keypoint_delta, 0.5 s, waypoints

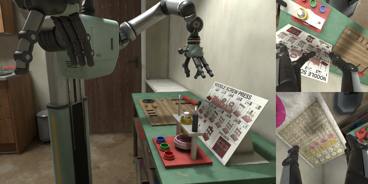R -155 30 398, 0 100 0, 40 0 92, 126, tips 0 -75 145, 23 74 147, 0 74 147, -23 74 147. L 265 144 1006, 0 100 0, -48 0 88, 35, tips 0 27 145, 23 -98 133, 0 -26 147, -23 -101 131. Base. Camera 469, 0 22 98, 100 1 0

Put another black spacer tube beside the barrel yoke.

R500500500 L542569673490500488508500513t500500500i500496496m500500500r500498498 B500500500
